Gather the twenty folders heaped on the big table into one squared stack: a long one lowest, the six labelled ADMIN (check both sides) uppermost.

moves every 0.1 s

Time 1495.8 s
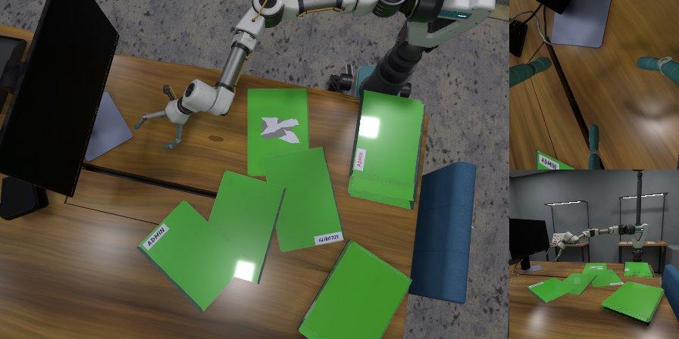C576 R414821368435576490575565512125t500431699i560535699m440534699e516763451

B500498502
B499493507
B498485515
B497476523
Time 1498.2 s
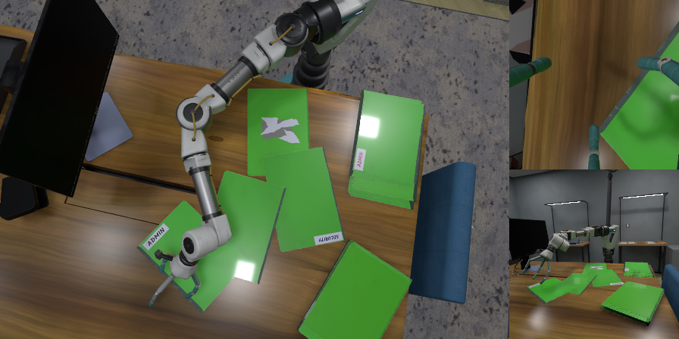C576 R432821230456576452551565555125t500431699i560535699m440534699e461763359

hold
hold
hold
hold
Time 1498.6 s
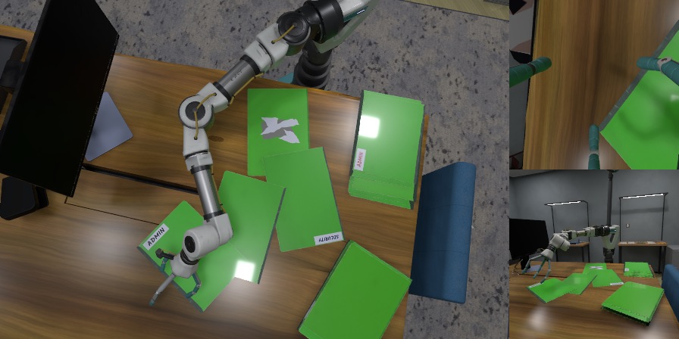C576 R433821231455575452551566555125t500431699i560535699m440534699e461763359

hold
hold
hold
hold
R497512497
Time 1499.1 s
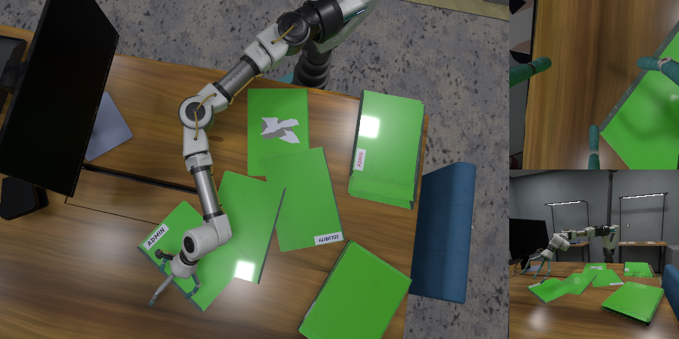C576 R433821230455576452551566555125t500431699i560535699m440534699e461763359

R493526492
R489541486
R488548484
R489546487
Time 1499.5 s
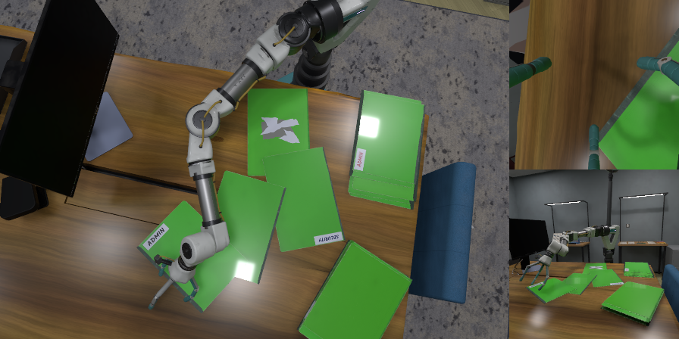C576 R429833226456576452552565556125t500431699i560535699m440534699e467767353

R492540492
R496530497499500500500
R499522500
R500513502
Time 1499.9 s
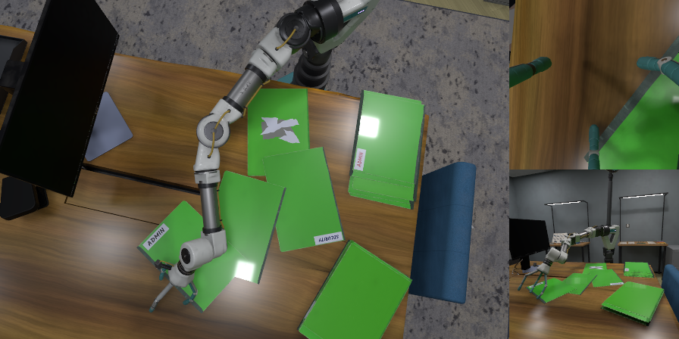C576 R427844223456576452552565555125t500431699i560535699m440534699e473772349

hold
hold
hold
hold
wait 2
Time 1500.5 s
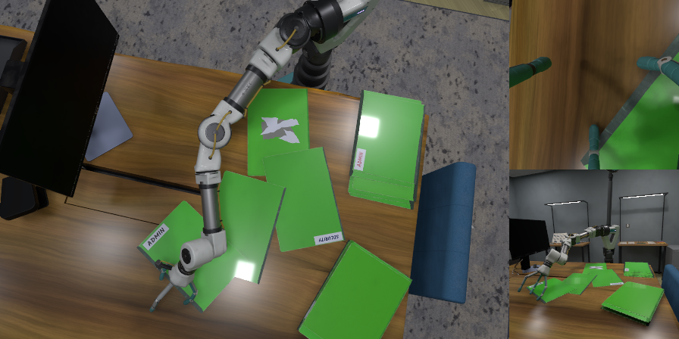C576 R427846223456576452552566555125t500431699i560534699m440534699e473773349

R502499503
hold
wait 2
R505499506
R510499510500499500500
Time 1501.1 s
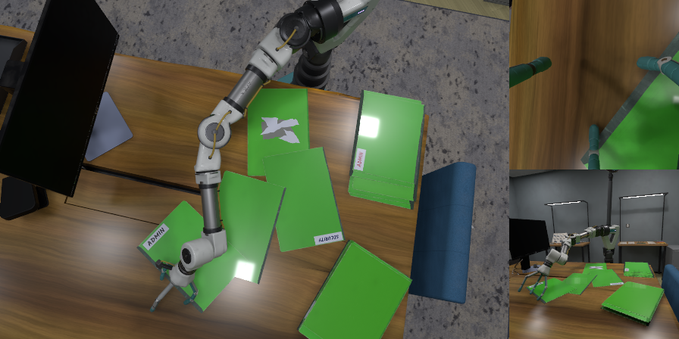C576 R428846223456576452552566555125t500431699i560534699m440534699e473773349

R517499513500496500500
R522499515500492499500
R529499517502489498500
R533500520503486497500
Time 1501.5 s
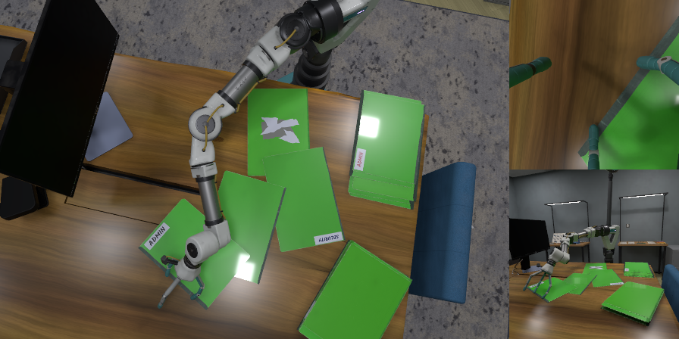C576 R434846227460576449548565559125t500431699i560534699m440534699e465770355

R535500521504485497500
R533500522505486497500i500502500
R530499521504487497500m500501500
R527499520504488497500
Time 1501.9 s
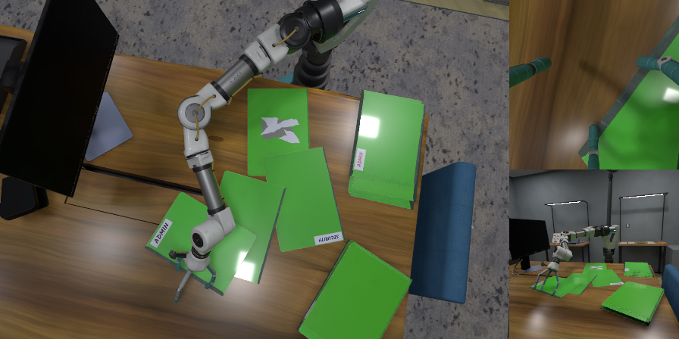C576 R446846234471580447539561569125t500431699i560534699m440534699e458766362

R524499520504489497500
R523500520504489497500m500502500
R522500520504490498500i500502500m500501500
R521500520504490499500i500503500
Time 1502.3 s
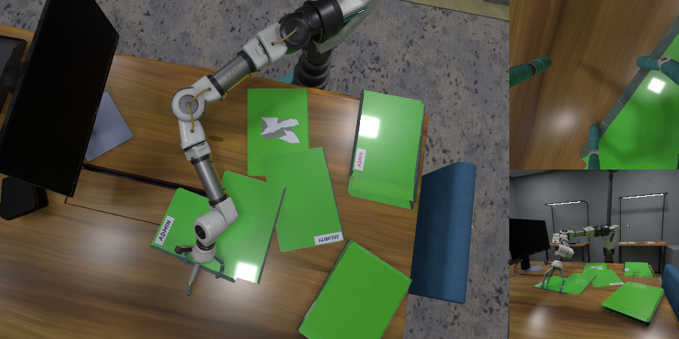C576 R454846240480583447531556576125t500431699i560534699m440535699e454763367

R521500521504490499500
R520500521504489500500
R520500522504489500500
R519501523504490500500
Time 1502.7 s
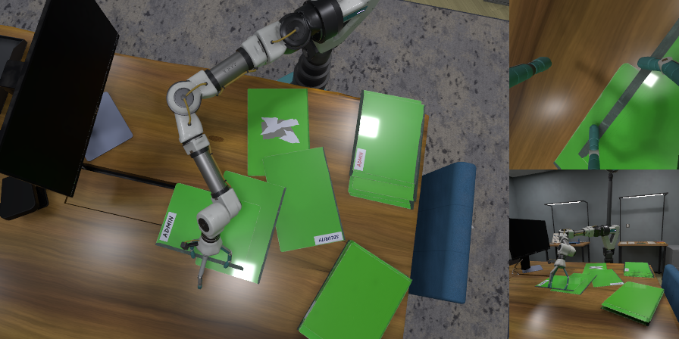C576 R462846247486585449521553582126t500431699i560536699m440534699e451761371

R519501523504490499500m499501500
R517501524504490499500i500499500
R517501525504489499500
R516500526503489499500
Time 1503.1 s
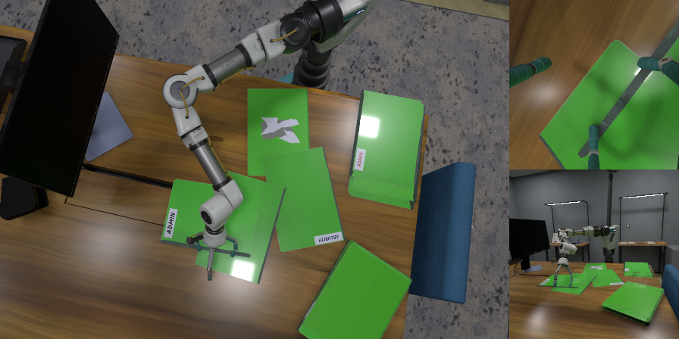C576 R468846254492587452512549586125t500431699i560535699m440534699e449759376

R516500528502489498500e490494517
R516500530501488498500m500503500e489494521
R516499534500487497500e488493525
R516499538500486497500
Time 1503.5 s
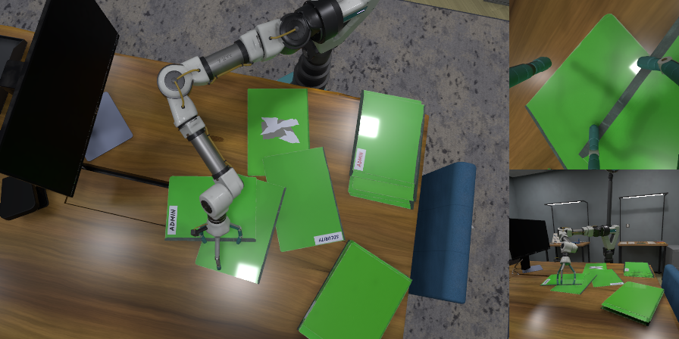C576 R474846264501588453501547588126t500431699i560535699m440535700e445756383

R515499541500485498500m499502500
R515500542500485499500m499500500
R513501543500485500500m500499500
R511501543500485500500m500499500
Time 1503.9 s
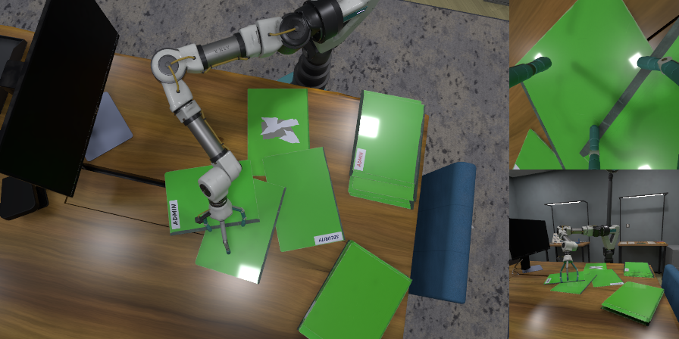C576 R479846278510588453486548587126t500431699i560535699m440535700e441752393

R506500544501488500500e492489531
R501501544501491500500
R495501544501495499500
R491502543
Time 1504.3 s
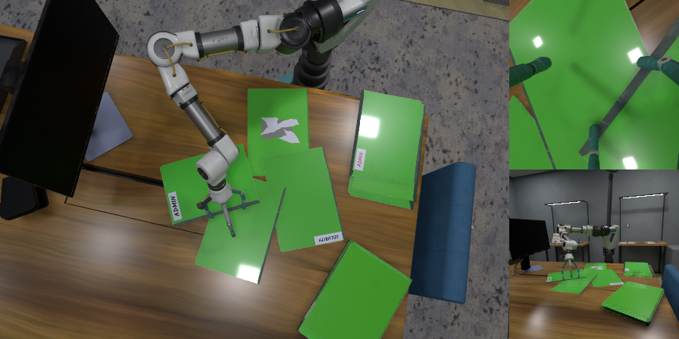C576 R480846292516588455476547585125t500431699i560534699m440534700e438747404

R488502543500499498500e496487537
R488502543e497487538
R488501543e499487537
R488501544e501486536
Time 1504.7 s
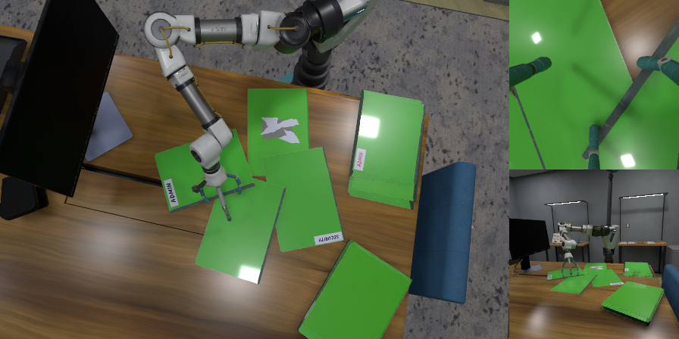C576 R476846306517588455476548585125t500431699i560534699m440535700e437743418

R488502544501500500500e502485536
R488502543e503486535
R490503540500500502500e504489533
R492503535499500504500e504493530
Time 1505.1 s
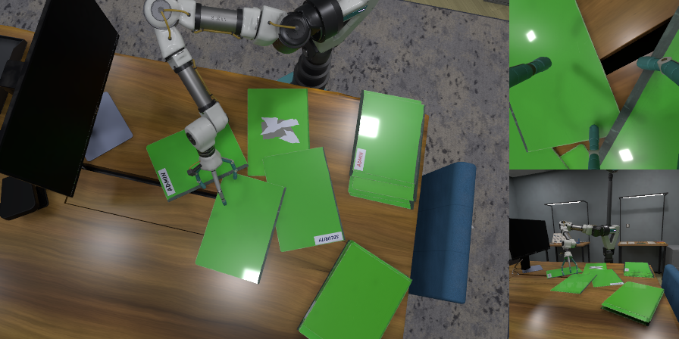C576 R472847320517588456476547585125t500431699i560534699m440535700e438738430

R496503524
hold
hold
hold
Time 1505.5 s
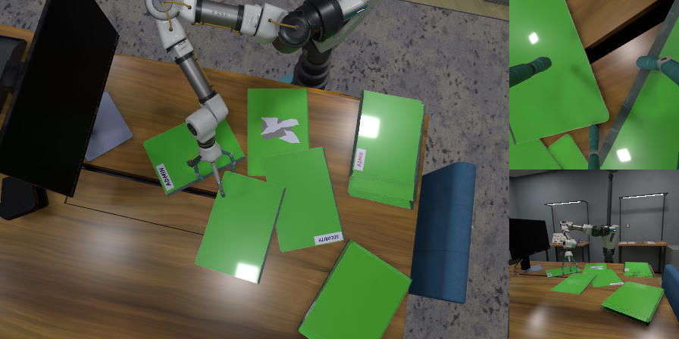C576 R470847326514588455474547584125t500431699i560533699m440534700e438738436

hold
Ri500502500 B497500500
B490501500
Ri500503500 B479502500
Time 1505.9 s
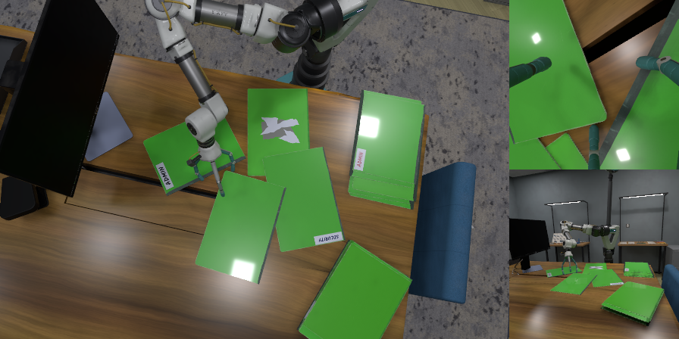C576 R470847327514588455474547584125t500431699i560533700m440535700e438738437

B467503500
B457505500
Ri501503500 B450506500
B443506499
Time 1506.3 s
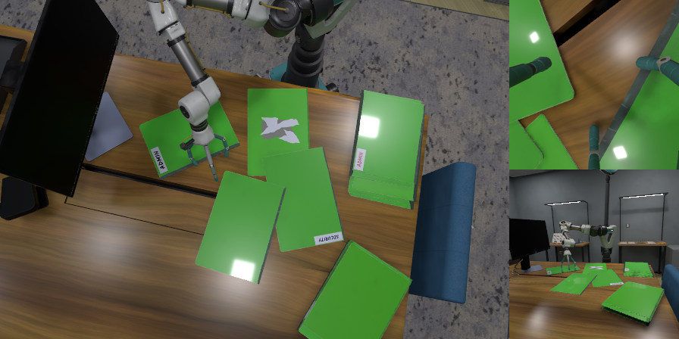C576 R463847344514588455474547584125t500431699i560534700m440535700e431738454

Ri501503500 B438506499
Ri501503500 B436506499
B436506499
B437506500
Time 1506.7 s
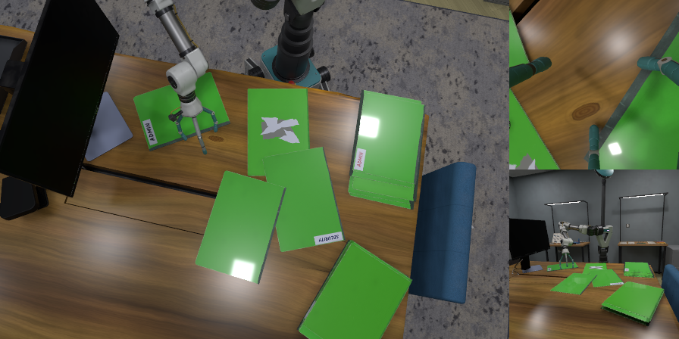C576 R451847370514588455475547584126t500431699i560535700m440535700e420738480

B441506500
B447506499
B454505499
Ri500501499 B463504500
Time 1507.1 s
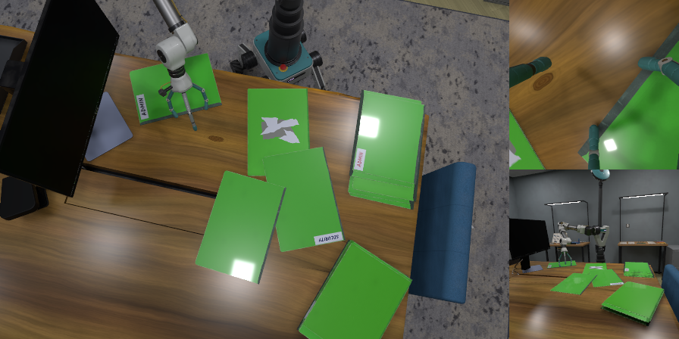C576 R442847393514588455475547584126t500431699i560536700m440535700e410738502

Ri500500499 B473503500
Ri500498500 B484501500
hold
hold
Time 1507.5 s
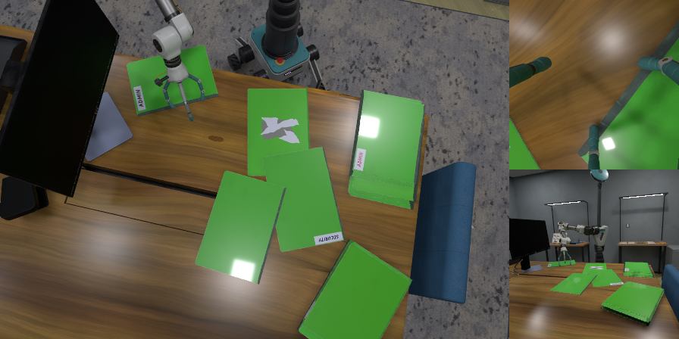C576 R438847400514588455475547584126t500431699i561535699m440534700e407738510

hold
hold
hold
hold
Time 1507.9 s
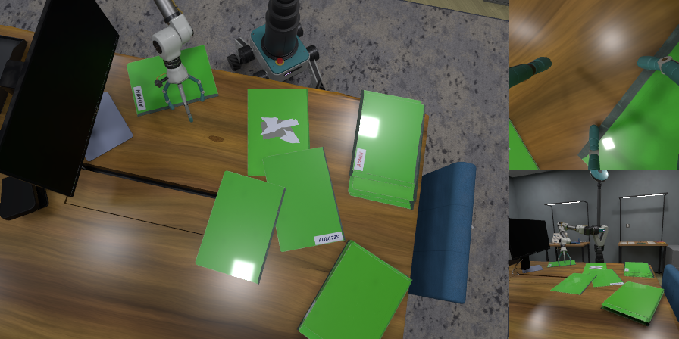C576 R438847399514588455475547585126t500431699i561535700m440535700e407738509

hold
hold
R501492502
R501484503
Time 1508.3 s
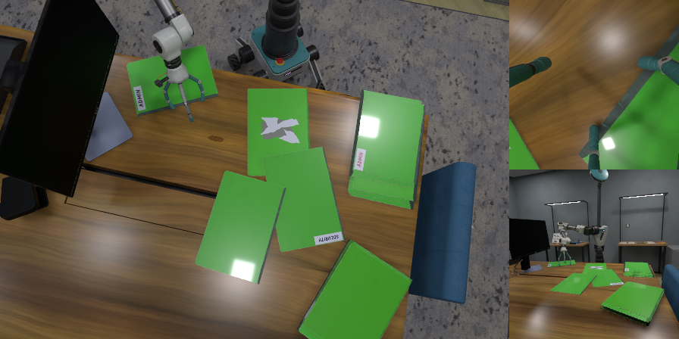C576 R439847399514588455475547585126t500431699i561535700m440535700e407737510

R500475504500499501500e506480506
R501469503e507478507
R503458498500500500500e508476507
R507451490500502500500e507478501
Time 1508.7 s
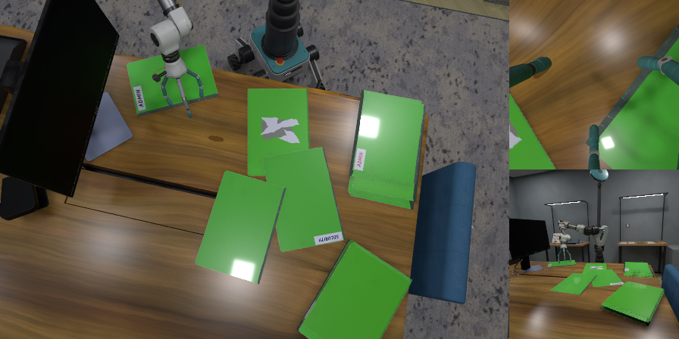C576 R439837400514588455474547584126t500431699i561535700m440535700e409731513

R517459471500505500500e500491479
R528475452500508500500e493507453
R535489437500510500500e489520432
R537495431500511500500e492528422
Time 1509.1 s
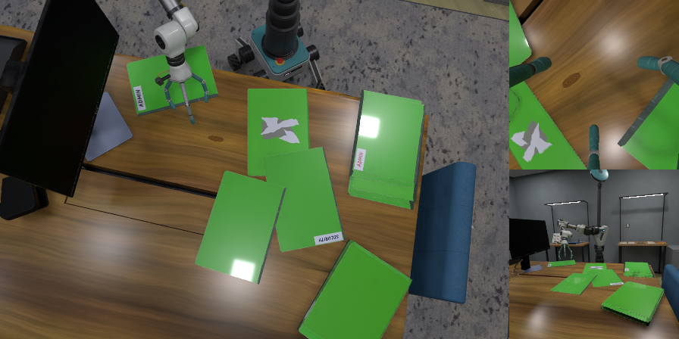C576 R446826386510589455481546586126t500431699i561535700m440535700e408730501

R537496431499512500500e497532421
R538497431499512500500e503535420
R538497431499512500500e509539421
R539496431499512500500
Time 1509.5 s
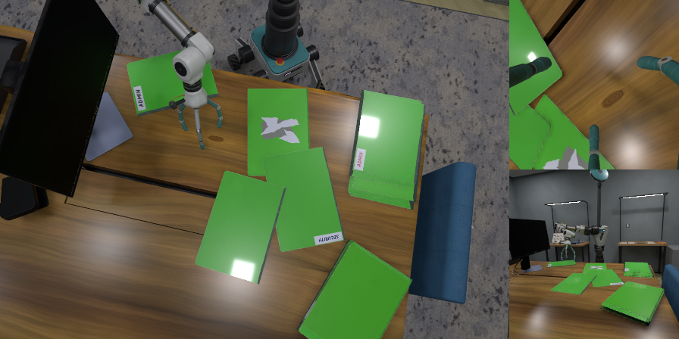C576 R457825362504589454493546588126t500431699i560535700m440535700e408742474

R538496432499512500500
R538496432499512501500
R538497432499512501500
R538497432499512501500
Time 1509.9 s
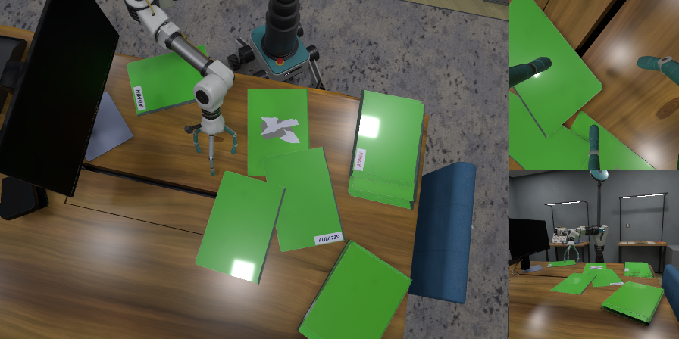C576 R470823339497589454505546589126t500431699i560535700m440535700e418757447

R538497432499511500500
R538496432499511500500e561534436
R537496434499511500500e567526440
R535496438499511501500e570518446
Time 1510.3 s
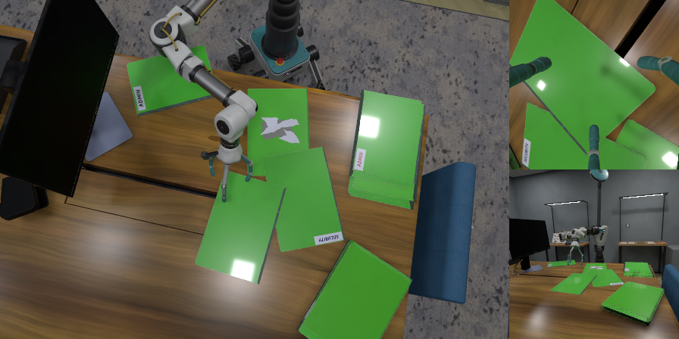C576 R482823315492589455517546587126t500431699i560535700m440535700e438770425

R529496450498509501500
R522497463498507501500
R512498479
hold
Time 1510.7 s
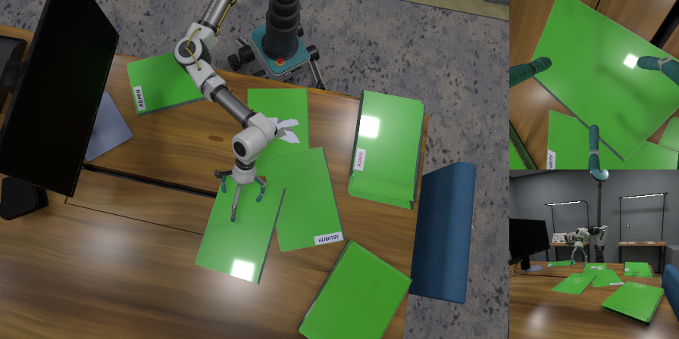C576 R490822301487589455524546585126t500431699i560535700m440535700e455772414

R501500498
hold
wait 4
R500500501
R499500501
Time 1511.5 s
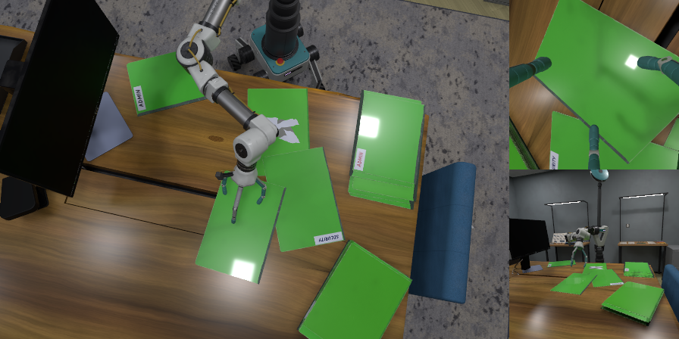C576 R490822299487588455524547585126t500431699i560535700m440535700e456773413

hold
hold
hold
hold
B502498500
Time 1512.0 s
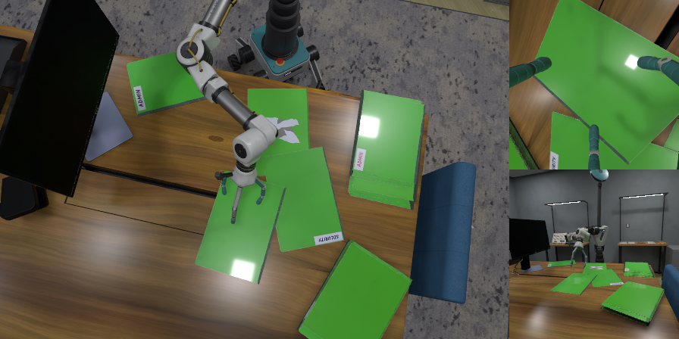C576 R490822299487588455524547585126t500431699i560535700m440535700e456773413

B509492500
B520483500
B529474500
B537467499
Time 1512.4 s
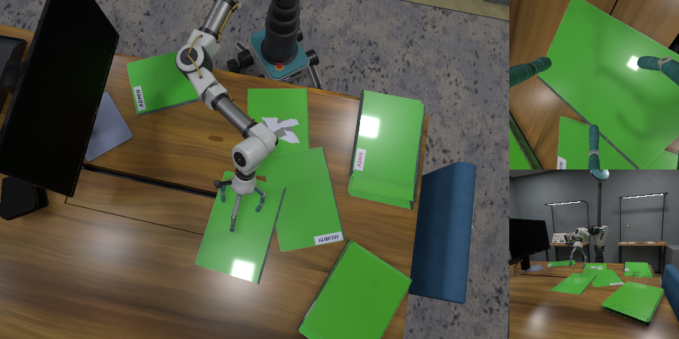C576 R489821290487588454524547585126t500431699i560535700m440535700e454773403

B542463499
B546461500
B546460500
B545462500
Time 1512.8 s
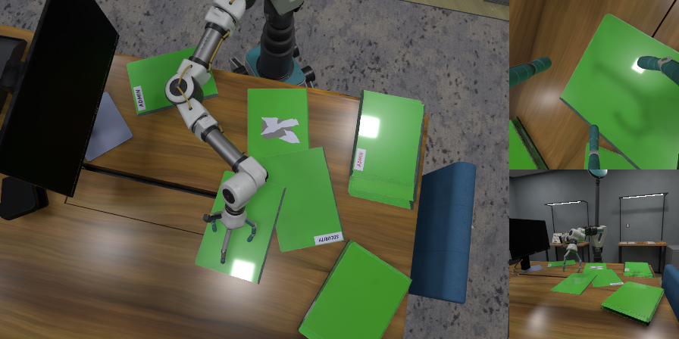C576 R481822264487588455525547585126t500431699i560535700m440535700e448773378

B541466500
B535471499
B526477499
B517485500
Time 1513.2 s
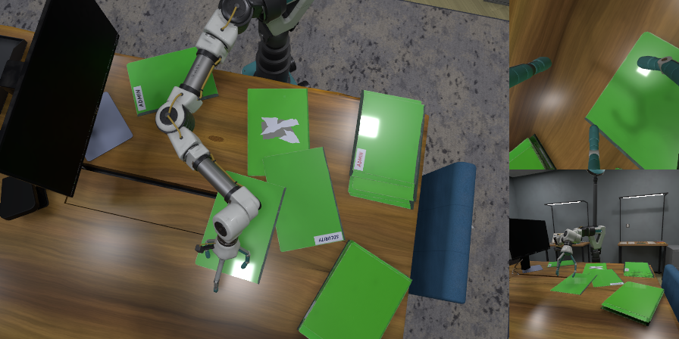C576 R477822244487588455525547585126t500431699i560535700m440535700e443773358

B507494501
hold
hold
hold
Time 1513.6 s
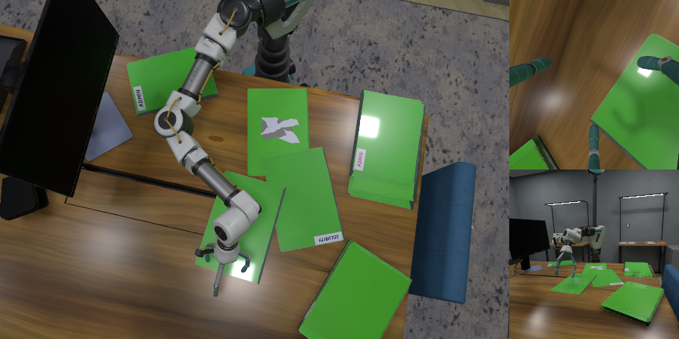C576 R477821242487588454524547585126t500431699i560535700m440535700e443772356

hold
hold
hold
hold
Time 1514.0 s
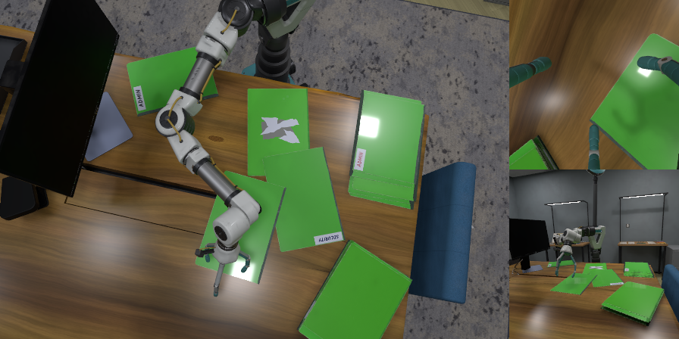C576 R477822242487588455524547585126t500431699i560535700m440535700e443773356

hold
hold
R500509497
R499519491
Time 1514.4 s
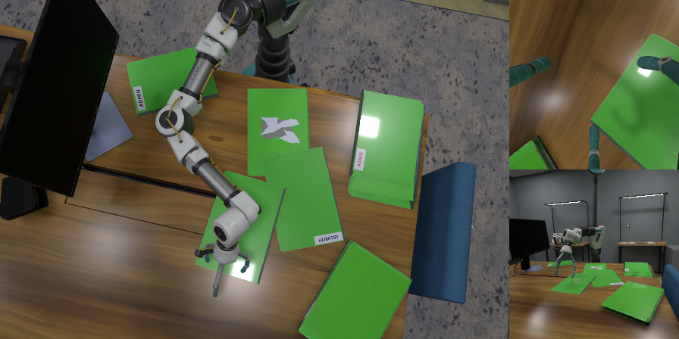C576 R477822241487588455525547585126t500431699i560535700m440535700e443773356

R498532485
R498540481
R497543480
R498541481
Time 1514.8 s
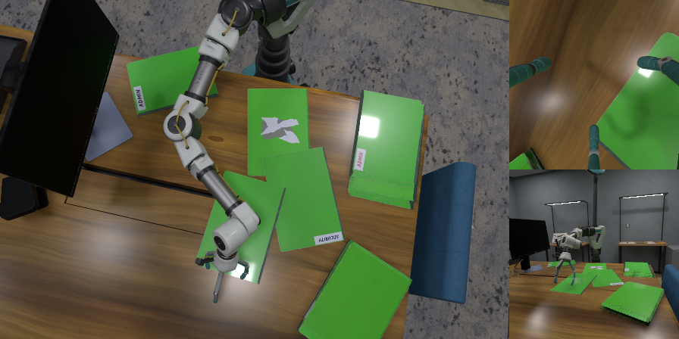C576 R476834235487588455525547585126t500431699i560535700m440535700e449777353

R498535487
R499528493
R499521498499501500500
R500516500
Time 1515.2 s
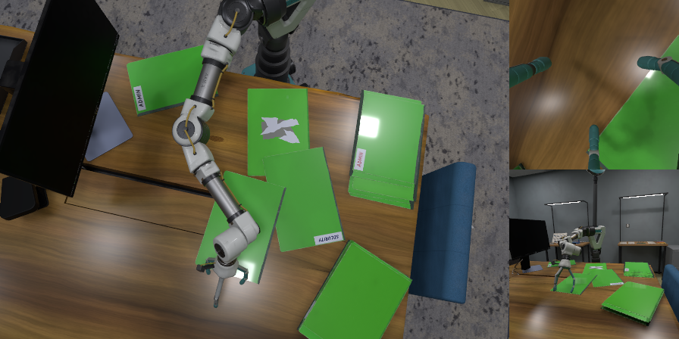C576 R475845231487588455525547585126t500431699i560535700m440535700e455781352

R500511501
hold
hold
hold
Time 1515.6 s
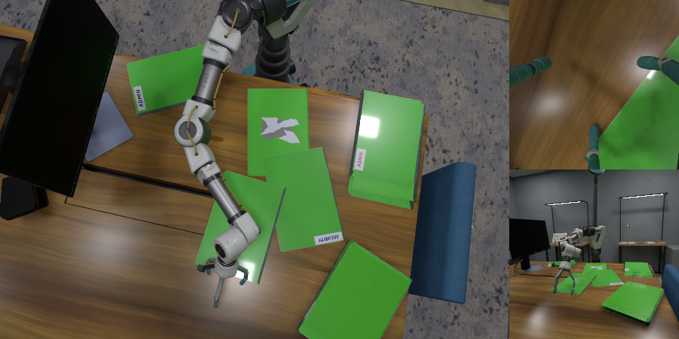C576 R475847231487588455525547584126t500431699i561534700m440535700e455782352

R502501507
R503501512
R504501517i499501500
R505501520
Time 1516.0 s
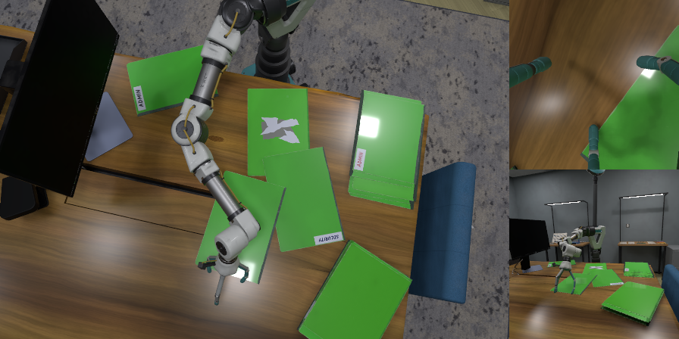C576 R476848234487588455525547584125t500431699i560533700m440534700e452782353

R506501522i499502500
R507500522i500503500m500502500
R505500517
Ri500503500
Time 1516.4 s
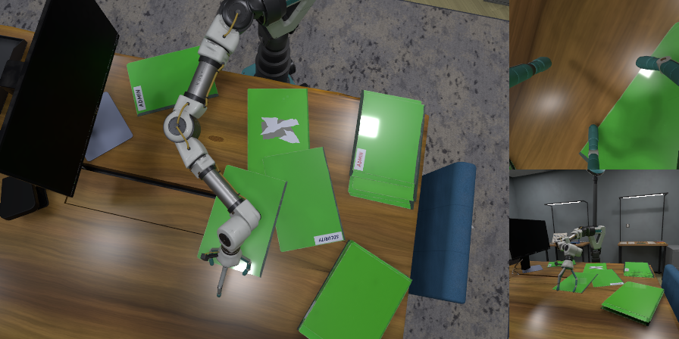C576 R478848240487588454525547584125t500431699i560533700m440534700e446783356

Ri500503500m501503500
hold
Ri501503500
hold
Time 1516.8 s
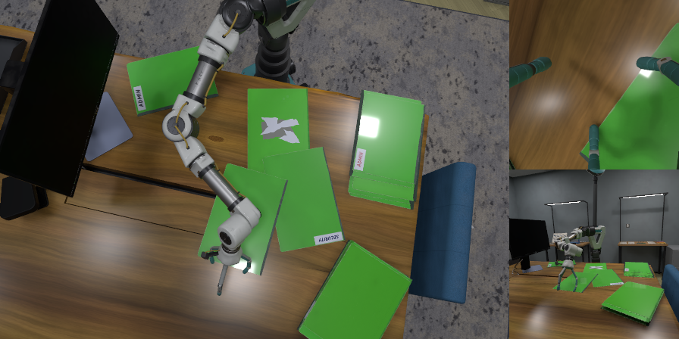C576 R478847241487588455525547584125t500431699i560534700m440535700e446783357

Ri501503500
hold
B499501500
Rm500502499 B498502500
B497502500
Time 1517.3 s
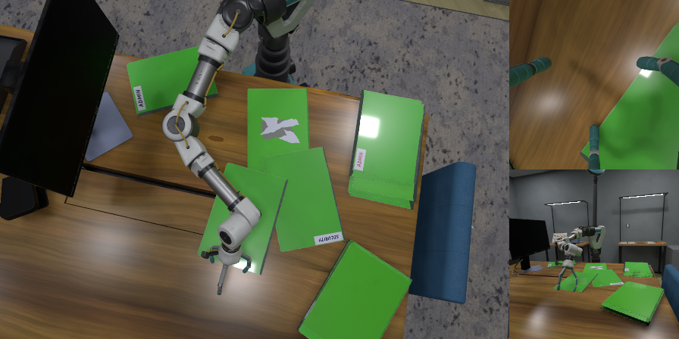C576 R478847242487588455525547584125t500431699i560534700m441535699e446782357

R501501502 B497503500
B496504500
Ri501504499m499501500 B496505500
B495505500
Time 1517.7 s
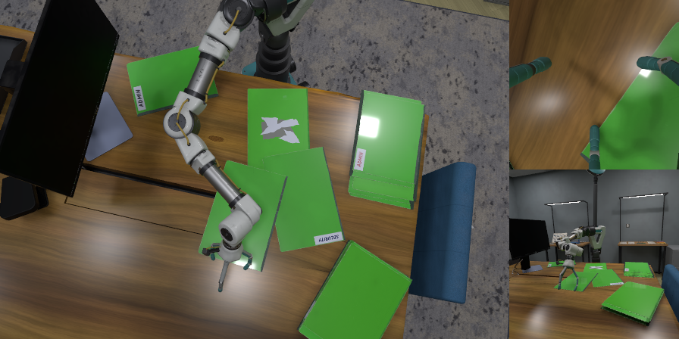C576 R479848244487588455525547585126t500431699i560535699m440535699e447782359

B494505500
Ri501503500m499501501 B494506500
B494506500
B493507500
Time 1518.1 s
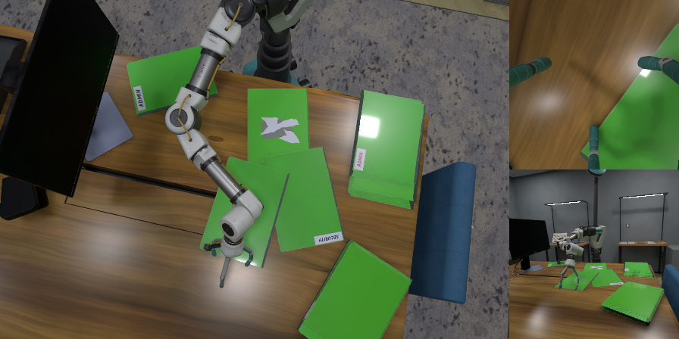C576 R480848248487588455525547585126t500431699i561535699m439534700e447782363

B493507500
Rm500502500 B493507500
B493507500
Ri499502501 B492508500
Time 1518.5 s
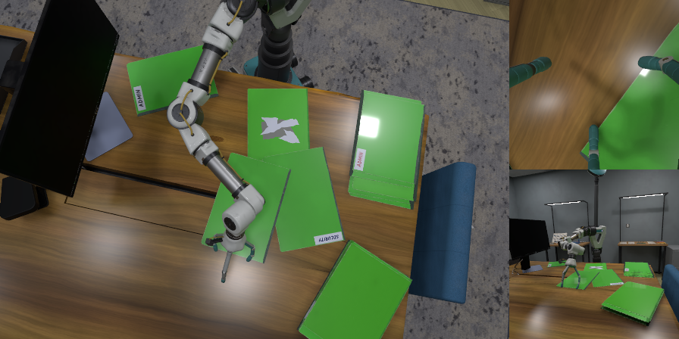C576 R481847252487588455525547584126t500431699i561535699m439534700e449782367

B492508499
B492507499
B493507500
B493507500
